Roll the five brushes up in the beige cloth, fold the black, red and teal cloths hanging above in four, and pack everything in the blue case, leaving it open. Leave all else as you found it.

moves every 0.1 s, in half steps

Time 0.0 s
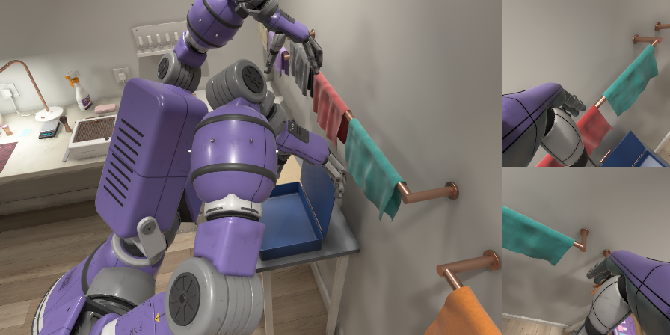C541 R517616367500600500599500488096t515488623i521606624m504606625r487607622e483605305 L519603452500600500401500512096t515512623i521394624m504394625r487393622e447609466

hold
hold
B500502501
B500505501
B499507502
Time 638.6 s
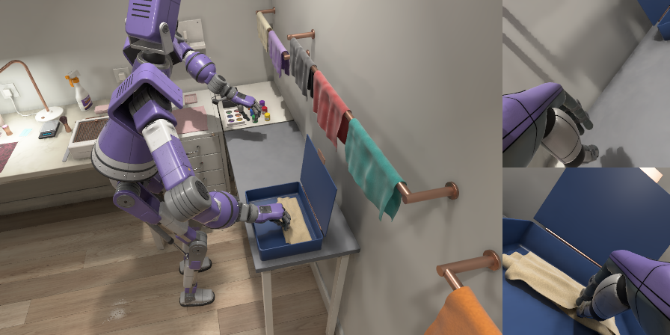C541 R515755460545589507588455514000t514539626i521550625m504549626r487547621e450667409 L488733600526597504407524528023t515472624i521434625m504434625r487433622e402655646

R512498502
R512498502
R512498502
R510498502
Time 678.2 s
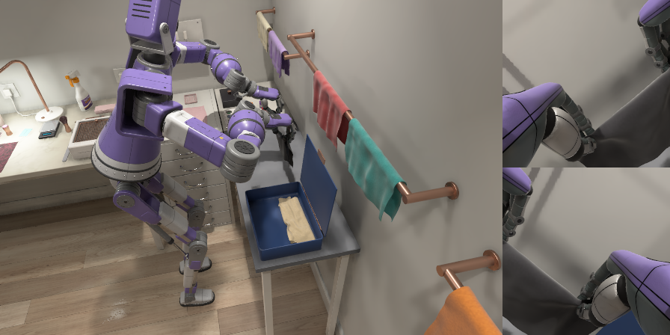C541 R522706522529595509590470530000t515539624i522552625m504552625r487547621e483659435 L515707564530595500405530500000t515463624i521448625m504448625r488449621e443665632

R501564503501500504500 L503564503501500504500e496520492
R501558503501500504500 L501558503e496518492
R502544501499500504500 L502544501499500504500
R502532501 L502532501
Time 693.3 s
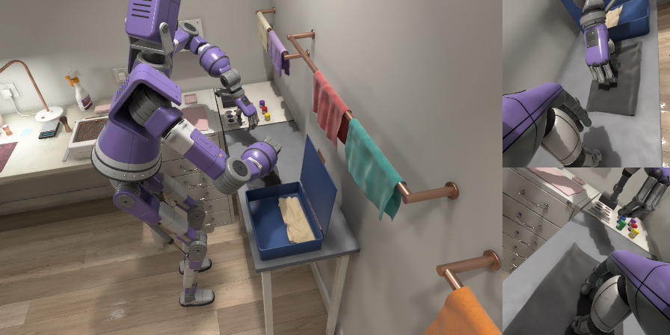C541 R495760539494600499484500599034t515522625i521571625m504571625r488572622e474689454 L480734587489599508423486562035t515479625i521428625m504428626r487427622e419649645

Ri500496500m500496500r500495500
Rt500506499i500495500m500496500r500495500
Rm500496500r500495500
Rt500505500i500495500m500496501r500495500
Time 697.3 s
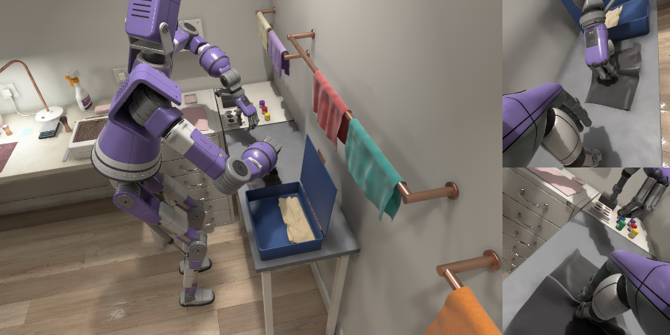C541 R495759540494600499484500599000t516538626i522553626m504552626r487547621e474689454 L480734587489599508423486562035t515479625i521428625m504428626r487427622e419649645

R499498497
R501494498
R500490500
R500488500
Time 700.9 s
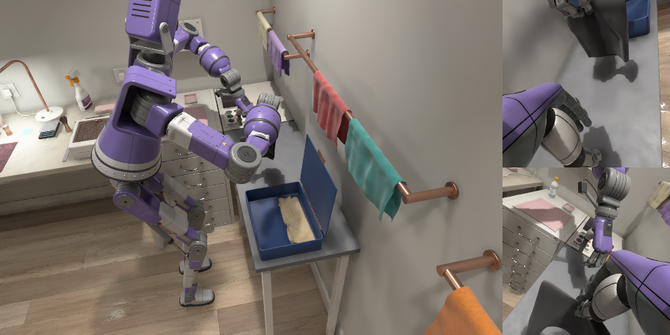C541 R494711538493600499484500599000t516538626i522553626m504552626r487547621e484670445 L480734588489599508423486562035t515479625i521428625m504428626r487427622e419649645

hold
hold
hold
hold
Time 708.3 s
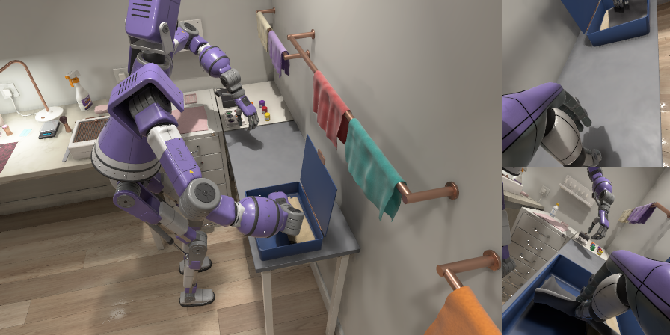C541 R505746465489592537487461591000t516538626i522553626m504552626r487547621e455676417 L480734587489599508423486562035t515479625i521428625m504428626r487427622e419649645

R503510474494500500500
R504508476494500500500
R504506476492500497500
R506504479492498497500
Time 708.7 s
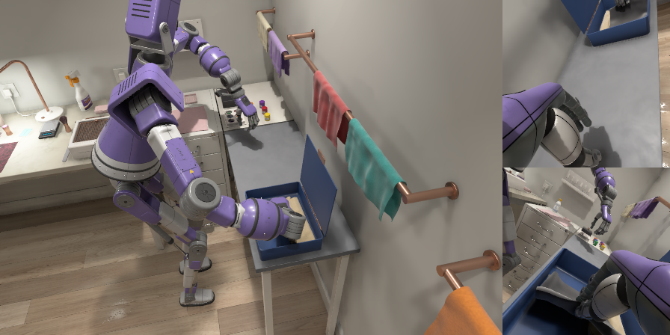C541 R506748460490594533487466593000t516538626i522553626m504552626r487547621e455676417 L480734587489599508423486562035t515479625i521428625m504428626r487427622e419649645

R504504478490498498500
R503504480492500499500
R504504478492500499500
R504506478492500499500
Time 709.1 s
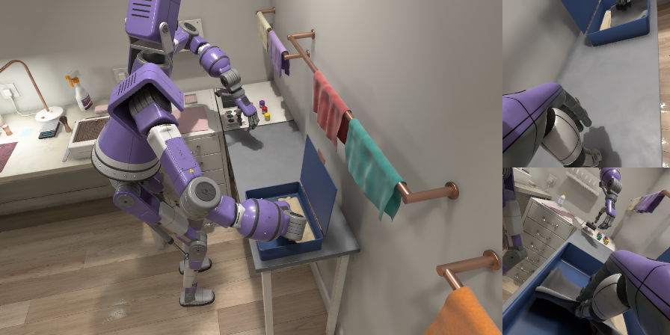C541 R507749455490596528486471595000t516538626i522553626m504552626r487547621e456675416 L480734588489599508423486562035t515479625i521428625m504428626r487427622e419649645

R504504478490500498500
R503504480490500498500
R504504482492500497500
R504504484494500498500
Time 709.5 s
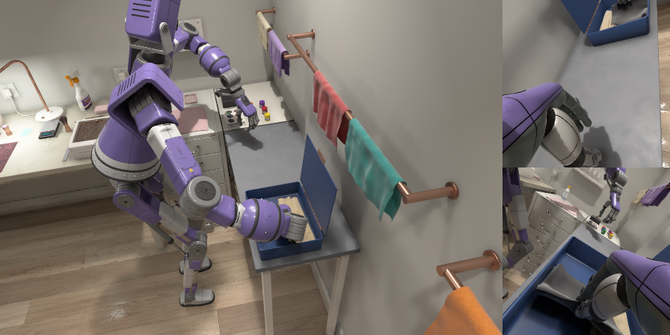C541 R507750452491597522486477596000t515538626i522553626m504552626r487547621e456674416 L480734587489599508423486562035t515479625i521428625m504428626r487427622e419649645

R502502488
R500500494
R501500498
hold
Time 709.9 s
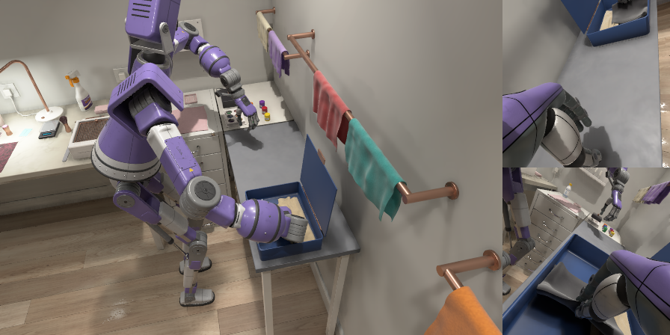C541 R508750449492598520486479597000t515538626i522553626m504552626r487547621e456674416 L480734587489599508423486562035t515479625i521428625m504428626r487427622e419649645

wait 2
R501502498498500499500
R501502496496500501500
R500502494494500500500
R502504490492498499500
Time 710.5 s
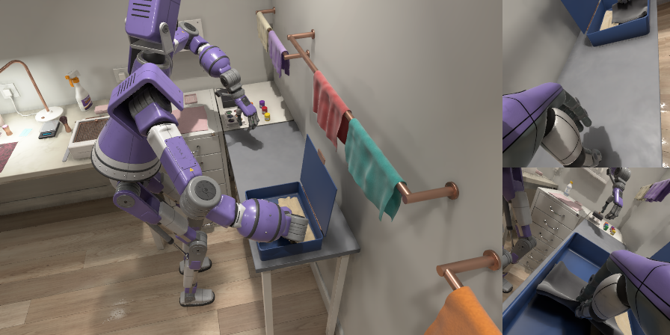C541 R508750449492598518486481597000t515538626i522553626m504552626r487547621e456673415 L480734587489599508423486562035t515479625i521428625m504428626r487427622e419649645

R503506486490498498500
R505506487488500498500e506488496
R505506487488500498500
R504506484488500498500
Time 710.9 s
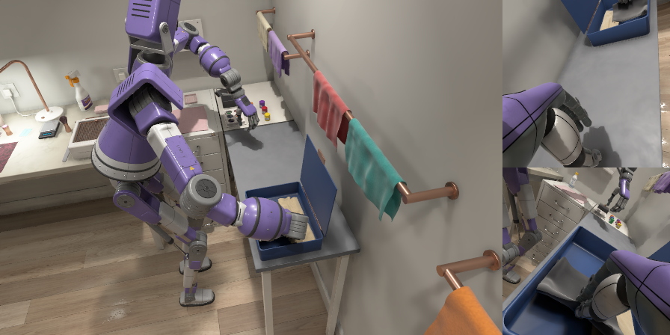C541 R509752446493599510485489598000t515538626i522553626m504552626r487547621e457671415 L480734588489599508423486562035t515479625i521428625m504428626r487427622e419649645

R503506486488500498500
R502504488490500498500
R503504492494498498500
R502502494496500499500
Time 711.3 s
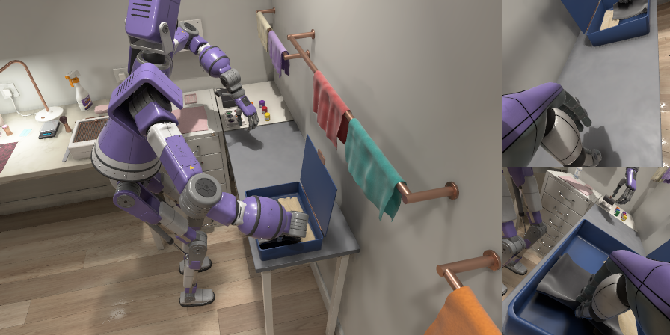C541 R509753443494600504484496599000t515538626i522553626m504552626r487547621e457671414 L480734587489599508423486562035t515479625i521428625m504428626r487427622e419649645

R501502498498500499500
hold
hold
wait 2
Rt500510496i499494498m500499498r500503501
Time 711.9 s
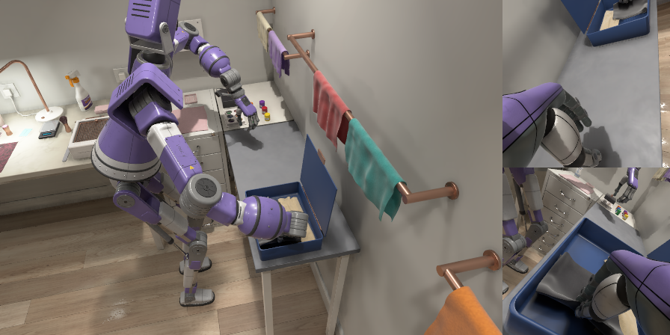C541 R510753443495600503484496599000t515538626i522553626m504552626r487547621e457671414 L480734587489599508423486562035t515479625i521428625m504428626r487427622e419649645

Rt500500498i499504499m500506499r499512501
Rt500491498i499513500m500512499r500515500
Rt500489499i500514499m500513500
Rm500508500r501509500
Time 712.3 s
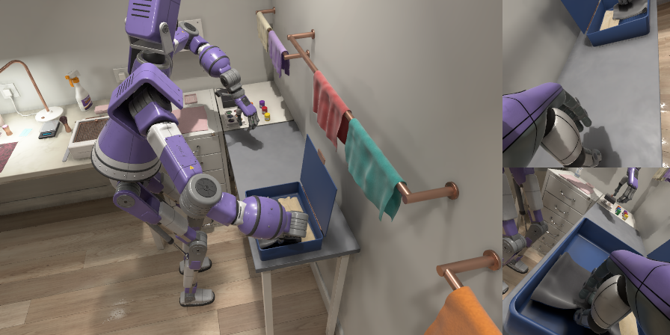C541 R510753443495600503484496599021t515529624i521565626m504565625r487562621e457671414 L480734587489599508423486562035t515479625i521428625m504428626r487427622e419649645

hold
Rt500499500i500501500
hold
hold
Ri500499500
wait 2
R500498500
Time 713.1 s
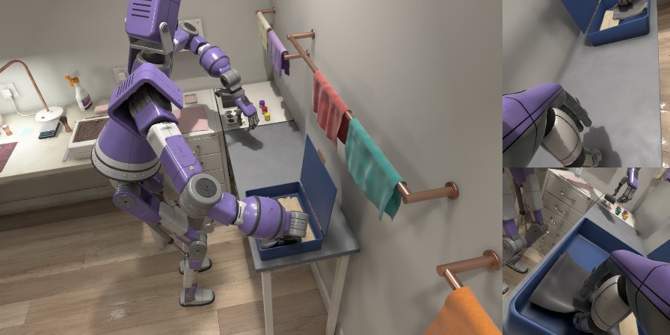C541 R510753443495600503484496599024t515527624i521566625m504566625r488566622e457671414 L480734587489599508423486562035t515479625i521428625m504428626r487427622e419649645

R500496500
R500492500
R500488500
R500484500
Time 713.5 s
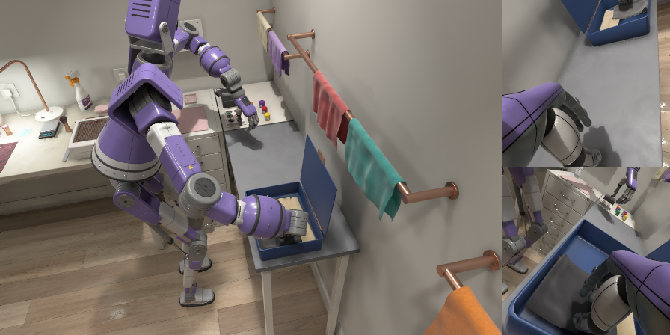C541 R510751443495600503484497599024t515527624i521566625m504566625r488566622e456670414 L480734587489599508423486562035t515479625i521428625m504428626r487427622e419649645

R501482498
R501478498
R500474500500502500500
R501468503498506499500
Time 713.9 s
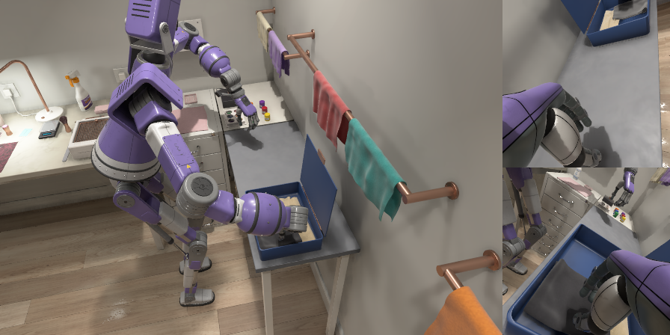C541 R510746443495600502485497599024t515527624i521566625m504566625r488567622e455667412 L480734587489599508423486562035t515479625i521428625m504428626r487427622e419649645

R504460501498512499500
R503454503498516499500
R503448503498518499500
R505446504498518499500
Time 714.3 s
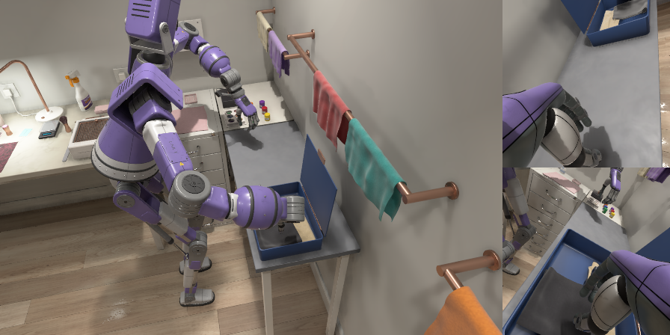C541 R510737443496600501496499600024t515527624i521566625m504566625r488567622e452662407 L480734587489599508423486562035t515479625i521428625m504428626r487427622e419649645

R507446505498518499500
R505450504498518499500
R503458503498516499500
R503470503498510499500
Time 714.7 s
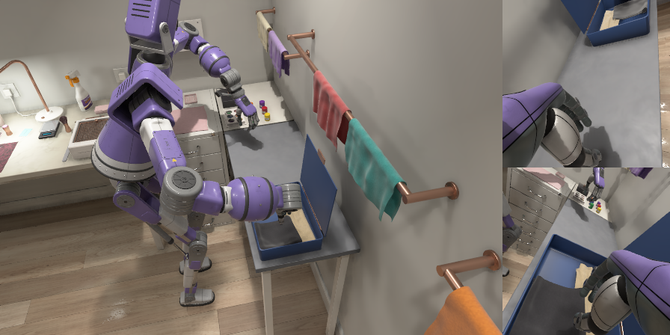C541 R511727444496600500508501600024t515527624i521566625m504566625r488567622e448655404 L480734587489599508423486562035t515479625i521428625m504428626r487427622e419649645

R501480503498506499500
R502490501
hold
R500500500
hold
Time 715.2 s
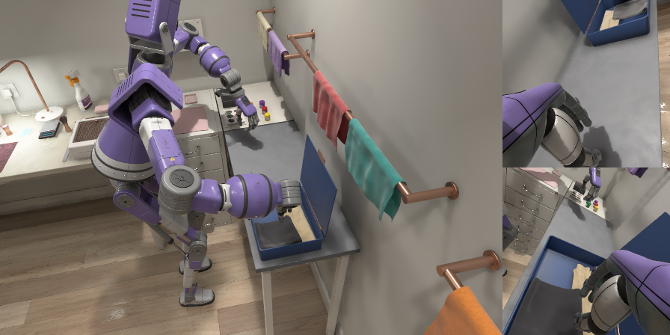C541 R512725444497600499510501600024t515527624i521566625m504566625r488567622e448653403 L480734587489599508423486562035t515479625i521428625m504428626r487427622e419649645

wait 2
R499500502 B500499500
R501500504 B500498500
R500500506 L500500500 B500497500
R499500508 B500496500
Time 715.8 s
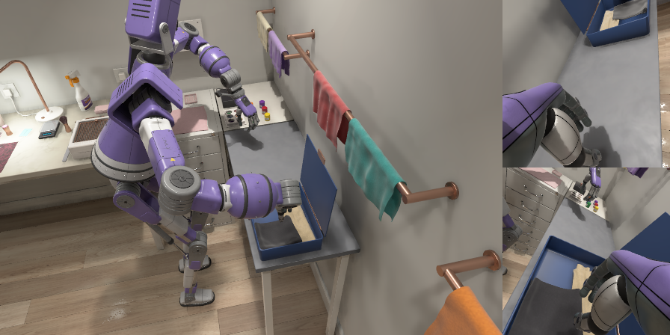C541 R512725444497600499510501600024t515527624i521566625m504566625r488567622e448654403 L480734587489599508423486562035t515479625i521428625m504428626r487427622e419649645

R498500512 B500494500
R498500512 B500494500
R497500514 L500500500 B500493500
R496500516 B500492500
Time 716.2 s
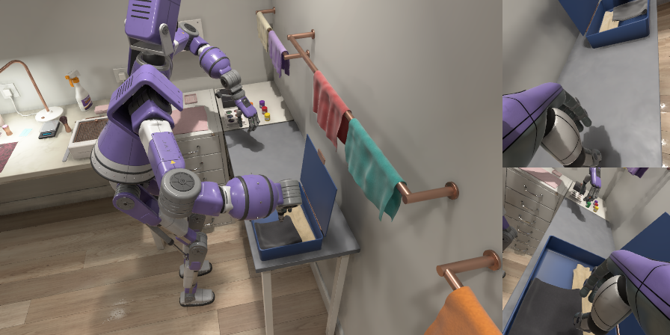C541 R512725444497600499510501600024t515527624i521566625m504566625r488567622e448654400 L480734584489599508423486562035t515479625i521428625m504428626r487427622e420649642

R496500518 B500491500
R496502518 B500490500
R497500520 B500489500
R496500522 B500488500
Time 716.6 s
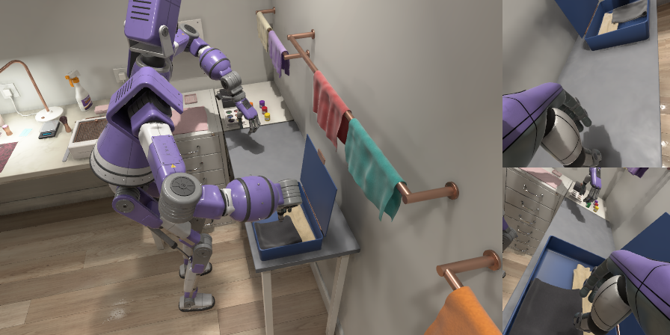C541 R511725444496600499510501600024t515527624i521566625m504566625r488567622e449654397 L481734581489599508423486562035t515479625i521428625m504428626r487427622e420649638

R496500524 B500488500
R495500526 B500487500
R497500526 B500487500
R497500526 B500486500
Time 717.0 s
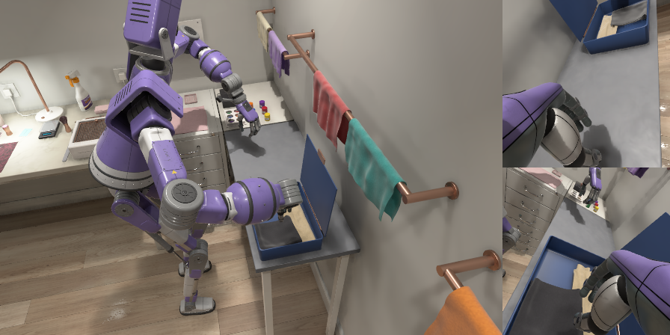C541 R512725444497600499510501600024t515527624i521566625m504566625r488567622e450655392 L482734576489599508423486562035t515479625i521428625m504428626r487427622e421649633

R495500530e506498502 B500485500
R493500531 B500484500
R495500530 B500484500
R494500534 B500483500
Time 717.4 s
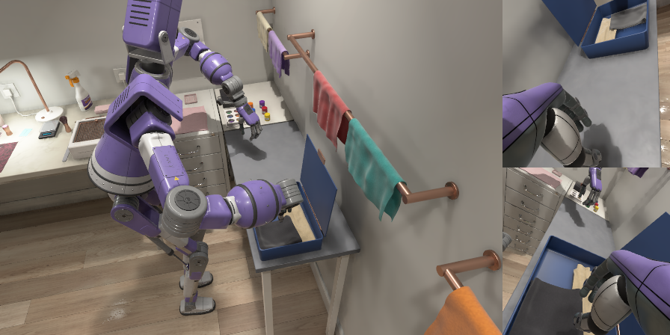C541 R511725444497600499510501600024t515527624i521566625m504566625r488567622e453655386 L483734570489599508423486562035t515479625i521428625m504428626r487427622e422649627

R494500534 B500483500
R494500534 B500483500
R495500532 B500483500
R493500536 B500482500
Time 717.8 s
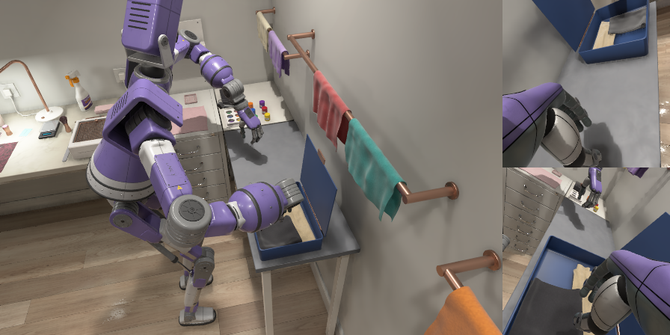C541 R512725444497600499510501600024t515527624i521566625m504566625r488567622e456657381 L484734563489599508423486562035t515479625i521428625m504428626r487427622e423649620

R493500536 B500482500
R493500536 B500482500
R494500534 B500482500
R493500536 B501482500
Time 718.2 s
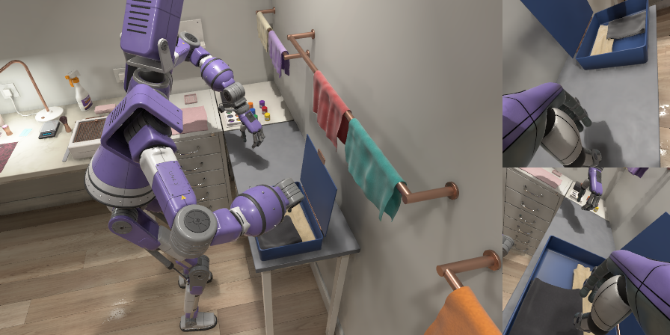C541 R511725444496600499510501600024t515527624i521566625m504566625r488567622e459660375 L485734555489599508423486562035t515479625i521428625m504428626r487427622e424649613

R493500538 B501481500
R493500536 B500481500
R493500536 B500481500
R494498534 B500482500
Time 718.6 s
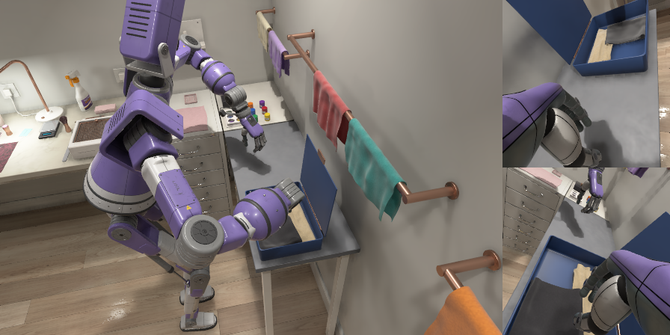C541 R512725444496600499510501600024t515527624i521566625m504566625r488567622e462662370 L487734548489599508423486562035t515479625i521428625m504428626r487427622e426649605

R493498536 B500482500
R495500537 B500482500
R494502534 B500483500
R495500532 B500483500
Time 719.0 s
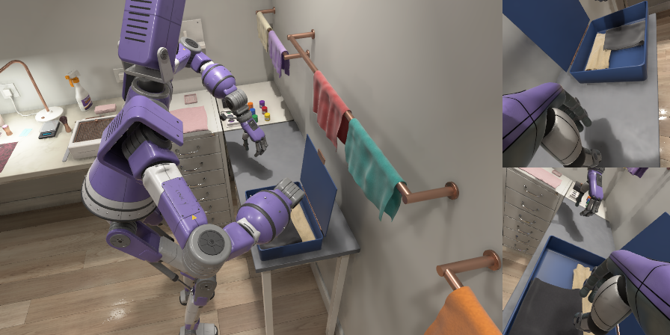C541 R512725444497600499510501600024t515527624i521566625m504566625r488567622e466665365 L488734540489599508423486562035t515479625i521428625m504428626r487427622e427649598

R493500531e513504511 B500484500
R494498534 B500484500
R495500530 B500484500
R496500528 B500485500
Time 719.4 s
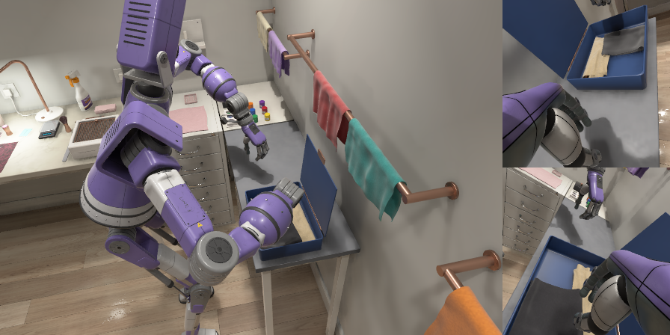C541 R512725444497600499510501600024t515527624i521566625m504566625r488567622e470667362 L489734534489599508423486562035t515479625i521428625m504428626r487427622e428649591

R494500528 B500485500
R494500528 B500486500
R495500526 B500487500
R496500524 B500488500
